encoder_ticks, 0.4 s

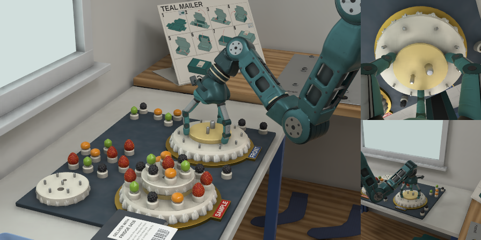R joints 15 14 112 32 -98 139, 475 -45 64, 1 0 -100, -78 -63 -1, 113, tips 0 -66 153, 56 32 153, -56 32 153. Torso joints 704. Base. Camera -253 1100 684, 54 -74 -40, -81 -59 1
2217,2213,3322,2410,929,3629,113,0,-66,153,56,32,153,-56,32,153,704,0,0,2048

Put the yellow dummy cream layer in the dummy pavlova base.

2217,2213,3322,2410,928,3630,125,0,-73,153,62,35,152,-61,36,153,704,0,0,2048
